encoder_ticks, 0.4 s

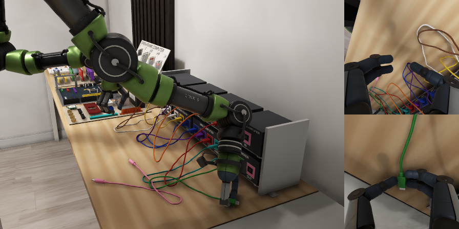R joints 14 30 37 -35 -88 -51, 545 -404 781, 3 -4 -100, 70 72 0, 13, tips 0 -16 129, 12 14 131, -12 15 131. L joints -31 -16 115 -34 -77 -118, 383 110 896, 2 -2 -100, 87 49 0, 32, tips 0 25 130, 12 -24 131, -12 -24 131. Torso joints 736. Base. Camera 114 -978 1305, 39 85 -36, 91 -42 0
2205,2388,2471,1648,1043,1470,13,0,-16,129,12,14,131,-12,15,131,1700,1861,3352,1658,1176,710,32,0,25,130,12,-24,131,-12,-24,131,736,0,0,2048

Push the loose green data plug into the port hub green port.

2205,2388,2467,1649,1048,1472,0,0,-4,121,12,5,125,-12,5,126,1699,1860,3353,1658,1176,710,32,0,25,130,12,-24,131,-12,-24,131,736,0,0,2048
